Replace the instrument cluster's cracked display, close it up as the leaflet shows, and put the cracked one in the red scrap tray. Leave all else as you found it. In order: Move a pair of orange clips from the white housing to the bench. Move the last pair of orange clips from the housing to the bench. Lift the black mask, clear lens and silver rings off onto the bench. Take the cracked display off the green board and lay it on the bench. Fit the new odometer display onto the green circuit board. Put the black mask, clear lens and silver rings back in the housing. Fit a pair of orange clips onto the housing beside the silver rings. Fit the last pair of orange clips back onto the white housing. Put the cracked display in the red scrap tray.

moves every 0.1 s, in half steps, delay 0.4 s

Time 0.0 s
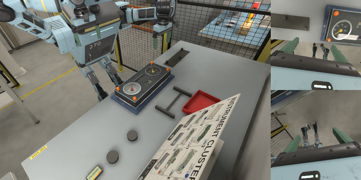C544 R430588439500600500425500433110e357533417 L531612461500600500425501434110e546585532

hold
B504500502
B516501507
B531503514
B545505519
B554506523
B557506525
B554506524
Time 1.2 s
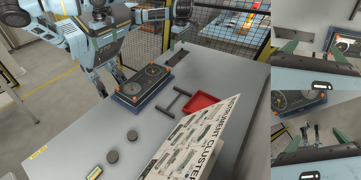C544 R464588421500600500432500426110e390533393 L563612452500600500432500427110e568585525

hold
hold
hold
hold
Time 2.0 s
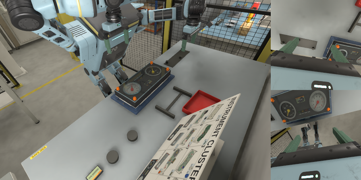C544 R472588417500600500434500425110e402533386 L570612451500600500434500425110e575585523

hold
hold
R499498496500502500500
R494496489499504499500
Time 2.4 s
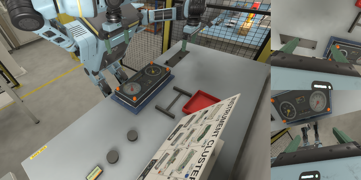C544 R472588417500600500434500425110e402533386 L570612451500600500434501425110e575585523

R493494482499508496500
R490494476499510496500e472502503
R487492471499512496500e466502506
R482490466499514496500e462506505
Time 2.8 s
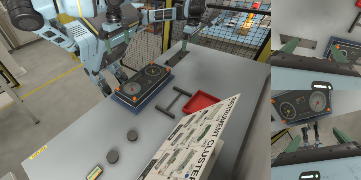C544 R472588416501600499433500426110e401533385 L570612451500600500434500425110e575585523

R479490461500516494500e456510502
R475488457498518493500e451514502
R472488454500520492500e448518502
R468490452501522490500e443524504
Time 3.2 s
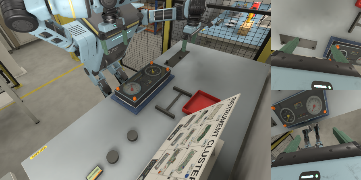C544 R469586410504600498427502432110e394535386 L570612451500600500434500425110e575585523

R464492451503522491500e441530504
R461496451504522490500e442536502
R460500453505522489500e441542501
R458504454507522490500e442548500
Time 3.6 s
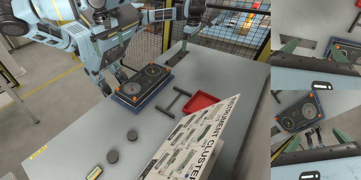C544 R462584399511599498417508445110e382539386 L570612451500600500434500425110e575585523

R458508457508522489500e448556497
R461514460511520488500e450562494
R465520464513516490500e457564492
R471526469514514488500e464570491
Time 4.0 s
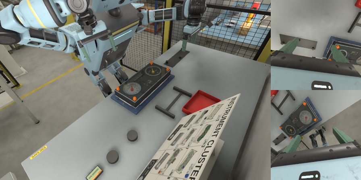C544 R454584390518598500411517458110e369548386 L570612451500600500434500425110e575585523

R477530475514512488500e471578486
R484534479515508490500e484578482
R494536486517504491500e495576479
R504538493515500493500e507574476
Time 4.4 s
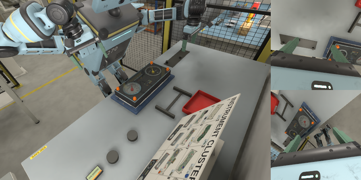C544 R446588382527596507408528472110e360563385 L570612451500600500434500425110e575585523

R514540497514496494500e519570471
R524538504514492494500e526570470
R531536511513490496500e538564467 Le501500499
R537534516510488498500e547556465
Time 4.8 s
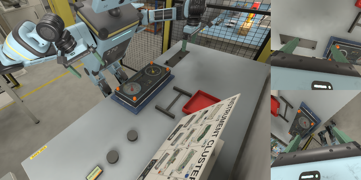C544 R445596379535592517410538480110e358580380 L570612451500600500434500425110e575585523

R544528520506484500500e560548464
R547524526504482501500e564542465
R550520532503480503500e572532466
R552516533499478504500e572516469
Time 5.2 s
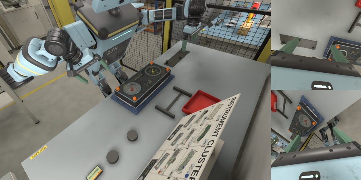C544 R452604381536589529413543477110e366594373 L570611451500600500434500425110e575585523

R552512536496478504500e577508472
R547510537493478504500e576502476
R545508537490478507500e576492479
R540504536487480507500e572482483
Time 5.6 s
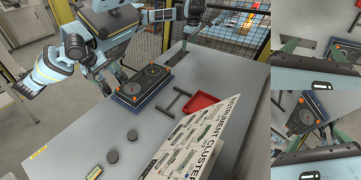C544 R462608388529589535416541464110e381601366 L570612451500600500434501425110e575585523

R536504535485482507500e568478487
R533504532485482507500e566472492
R530502529485482507500e561468495
R526500528482484507500e558466498
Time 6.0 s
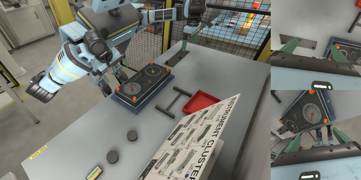C544 R472610395519593532421534449110e398599361 L570611451500600500434501425110e575585523

R522500524482488507500e552466500
R519500521482488507500e545464502
R516502515483490506500e540466505
R513500512485492505500e534472505
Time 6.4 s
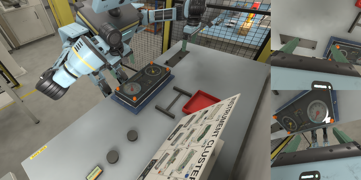C544 R479611402509597522427522435110e412593360 L570612451500600500434501425110e575585523

R510500510486492506500e531476505
R509500508487494504500e528478505
R507498507489496503500e520480505
R506500506493496502500e514482505
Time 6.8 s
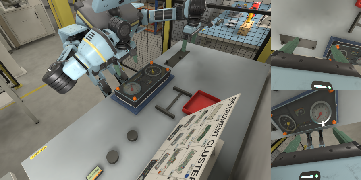C544 R482611406504599509432509428110e421585361 L570612451500600500434501425110e575585523

R503500503496498501500e507486504
R501500501497498500500
hold
hold
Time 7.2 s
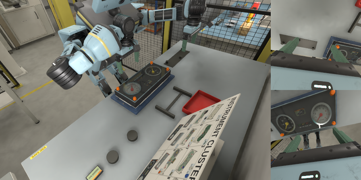C544 R484611407500600501434501425110e426581362 L570611451500600500434501425110e575585523

hold
R499502499500500500460 L496502499500500500460e500492506
R493508493500500500460e487498499 L476508499500500500460e499480507
R484514488500502500460e474496498 L449514498500500500460e500472508
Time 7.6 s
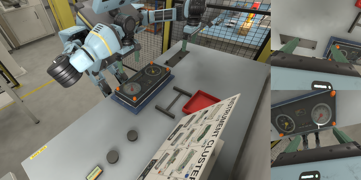C544 R484610407500600500435500424110e426580362 L570611451500600500434500425110e576585523

R476524482500502500460e459498494 L425522497500500500460e494464509
R470532477500500500460e450508494 L411530497500500500460e496472499
R467532471500500500467 L405530497500500500464e494484483
R464534471 L404530496
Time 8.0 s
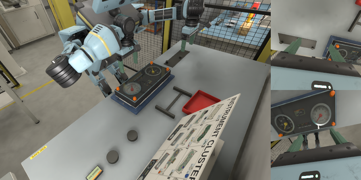C544 R483612406500600500435500424077e423580362 L564613451501600500434501425080e575582524

R464536471 L404528496500498503500
R464536471 L405530497
R467534471 L405530497
R470530474 L408530497
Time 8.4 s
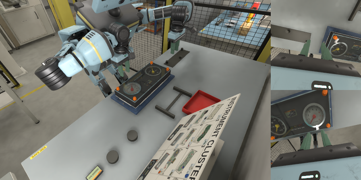C544 R474620400500600500434500425029e412583360 L542620451501600500434501425030e574578521

R477524481 L425524497
R484516488 L443518498
R491508494 L470510499
hold
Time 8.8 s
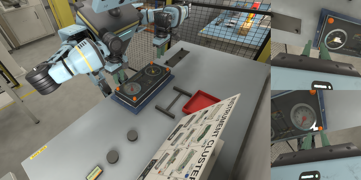C544 R468627394500600500434500424029e401588361 L524626451500600500435500424030e572580511

L500500500
hold
R500502500 L500502500
R501516499 L499516501
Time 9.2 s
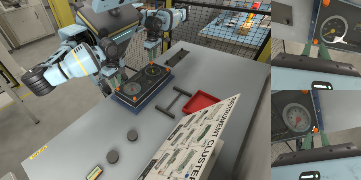C544 R466629393500600500434500424029e397589361 L516629450500600500435500424030e570580506

R501532499 L497532503
R503536500 L496538501e503516500
R503532500 L496536501e501512499
R501520499e497504500 L497520503
L499506501
hold
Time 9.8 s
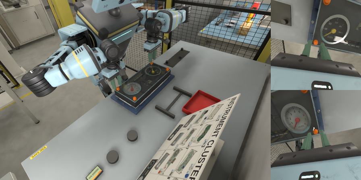C544 R466634392500600500434500424029e397591361 L516634451500600500435500424030e570583506

R500504500
R500504500500500500470 L500502500500500500470
hold
hold
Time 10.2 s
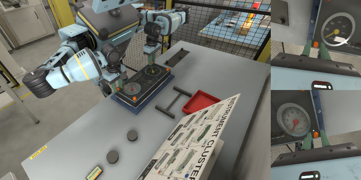C544 R467636392500600500434500424029e397592361 L515636451500600500435500424030e570583506

hold
R500504500499500501500 L501502499501500499500
R500504500490500510500 L501502499511500491500
R500504500482500516500 L501502499518500484500
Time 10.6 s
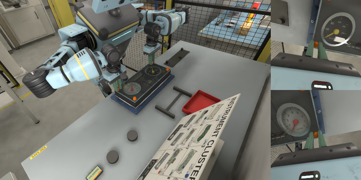C544 R467636392500600500434500425015e397592361 L515636451500600500435500424015e570583506

R500504500486500514500 L501500499515500487500
R500502500496500504500 L501500499504500496500
R500496500510498493500 L501496499490500507500
R500490500518498484500 L501490499480500515500
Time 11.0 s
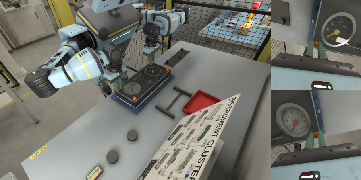C544 R467636392494600493434491425015e402591360 L515636451506600507435509425015e568581501

R500486500515500487500 L500486500485500513500
R500490500 L500488500
L500494500
hold
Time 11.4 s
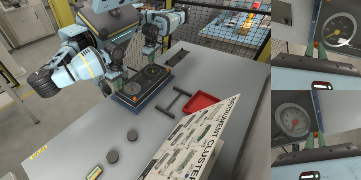C544 R467635392498600497435496424015e399591361 L515635451502600502435503424015e569582504

R500498500
hold
hold
hold
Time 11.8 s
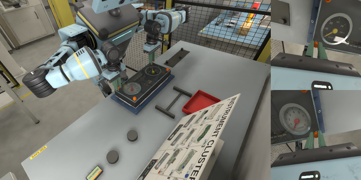C544 R467634392500600500435500424015e397591361 L515634451500600500434500424015e570582506

R493490482 L516488510
R484480462 L534480522
R473488438 L557488536
R469506423 L572508544
R473534433e449504515 L563536538
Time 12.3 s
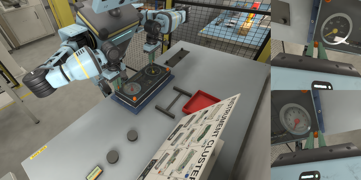C544 R466633392500600500435500424015e396591361 L516633451500600500434500425015e571582508

R482558455e466510512 L541558526
R491570478 L520570511
R497572492 L507572504
R501564499 L501564501
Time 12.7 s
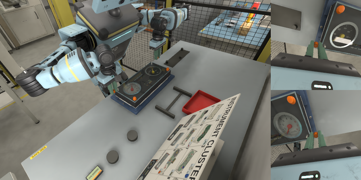C544 R461632378500600501435500424015e385592364 L528633459500600500435500424015e575585523

R501552501 L500552500
R501530501 L500530500
L500510500
hold
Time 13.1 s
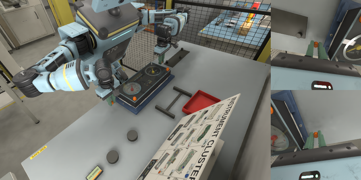C544 R459647374499600500435500424015e383596365 L532647461500600500434500425015e576593525

hold
R500502500500500500515 L500502500500498500515
hold
hold
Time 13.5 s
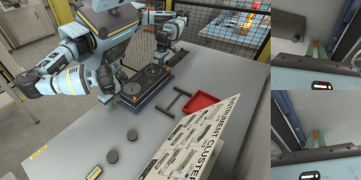C544 R459652374500600500435500424015e383597365 L532652461500600500434500425015e576595525

hold
R500488503 L500486500
R500458503 L500458500
R504426499 L501426496e500456497
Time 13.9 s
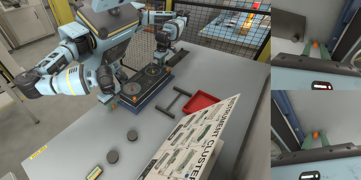C544 R459652374500600500435500424030e382597365 L532652461500600500435500424030e576595525

R510406498e515472493 L503406491e499446496
R531412499 L505410469e494452477
R565434499 L513434435
R592464497 L518464409
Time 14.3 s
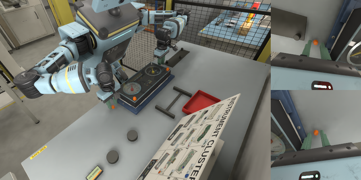C544 R459644374500600500435500424030e383595365 L532644461500600500435500424030e576590525

R605484492 L521484398
R597494494 L519494405
R578498497 L516498423e476492444
R551500499 L510500449
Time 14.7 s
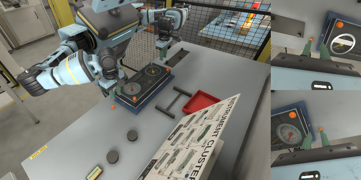C544 R472629374500600500435500424030e397590361 L535629449500600500435500424030e573582516

R523502500 L505500477
hold
hold
hold
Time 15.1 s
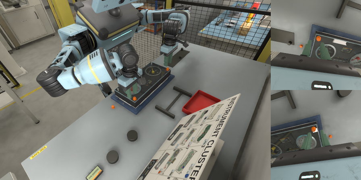C544 R489628373499600500435499424030e415589360 L538628432500600501435500424030e568581503

hold
R499516499 L500518497
R497532500501500499500 L500536497
R497540500 L499544499
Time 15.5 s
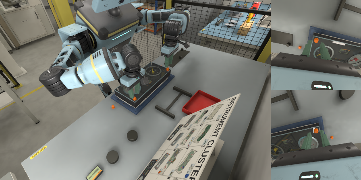C544 R489628373499600500435499424030e415590360 L538628432500600500435500424030e568581503

R499534501 L501536499
R500520500 L500522500499502501500
hold
hold
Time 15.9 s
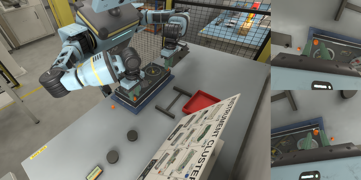C544 R489634373500600500435500424030e414592360 L538634431500600500435500424030e569585502

hold
R500502500500500500470 L500504500501500499470
hold
hold
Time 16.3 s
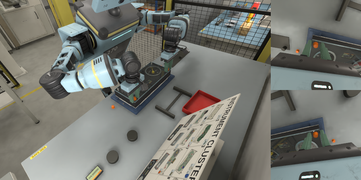C544 R489636373500600500435500424030e413593360 L538637431500600499435499424030e569586503

L500506500501500501500
hold
hold
R499504499494500506500 L499504501507500496500
R499502499483500514500 L499504501517500486500
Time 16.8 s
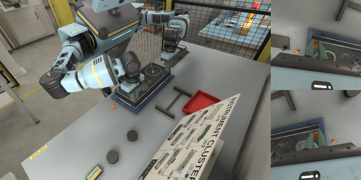C544 R489636373500600500435500424015e413593360 L538636431500600499435500424015e569586502

R499502499481500517500 L499502501518500484500
R499502499e518488501 L500504500511500491500
R499500499504500499500 L500500500499500504500
R500492497515500487500 L500494500486500514500
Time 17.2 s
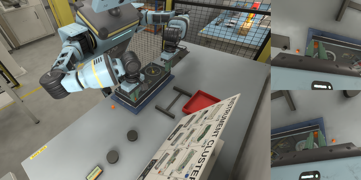C544 R489636373498600497435497424015e416592360 L538636431502600502435503424015e567585499

R501486499517502486500 L500488500483500514500
R500486500510500490500 L500486503490500507500
R500492500503500497500
L500498500
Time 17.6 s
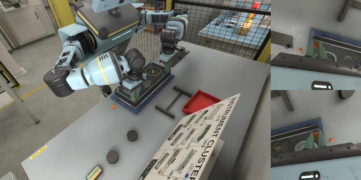C544 R489636373494600494435492424015e416591360 L538636431505600506435508424015e567585500

hold
hold
hold
R488488486 L513488512e507490518
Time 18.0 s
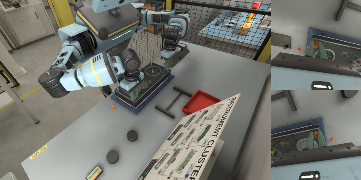C544 R489633373500600500434500425015e414591360 L538634431500600500435500424015e569585502

R474480469 L527480529e515486537
R457488450 L543488550e524496559
R447506440 L552508561e527506573
R455536448 L545536552
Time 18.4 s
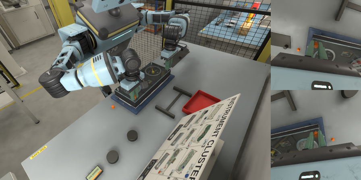C544 R488633372500600500434500425015e413591360 L539633432500600500435500424015e569584504

R472558465 L530558532
R487572482 L516572515
R496570493 L507570504
R500562500 L500564500
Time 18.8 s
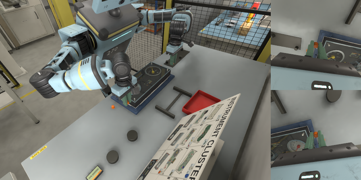C544 R478636360500600500434500425015e402592360 L549636444500600500435500424015e574585517

R500550500 L499552499
R500530500e497500500 L499530499
Re497496500 Le500498500
R500502500
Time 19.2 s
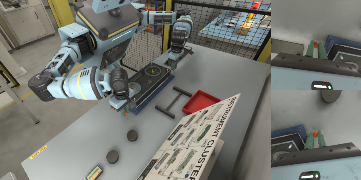C544 R477649358500600500434500425015e400598361 L551649445500600500435500424015e575593519

hold
R500502500500500500515 L500506500500500500515
hold
hold
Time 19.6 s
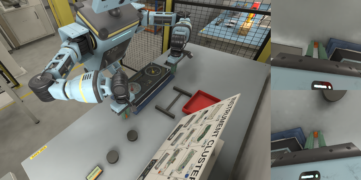C544 R477652358500600500434500424015e399598361 L551652445500600500435500424015e575594519

hold
R500498500 L504502504
R500478500 L504480504
R500450500 L503452503
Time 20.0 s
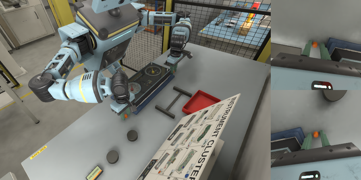C544 R477652359500600500435500424029e399598361 L550652444500600500435500424029e575594518

R500424500 L497424500499500501500
R502412507503500497540 L490412499497500503540
R505416530508500494540 L473414491493500507540e497456500
R508426552515500490540 L450426485486500512540e497470497
